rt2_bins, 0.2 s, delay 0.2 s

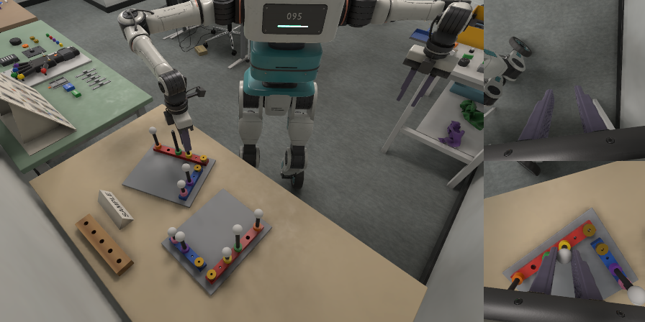R 419 -361 91, 0 0 -100, 89 46 0, 25. L 309 400 227, 0 0 -100, 60 80 0, 37. Base. Camera 1074 -139 804, -63 -2 -77, -3 100 0

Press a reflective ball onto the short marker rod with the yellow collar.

0 128 128 128 128 128 128 255 128 128 128 128 128 128 180 128 128 128
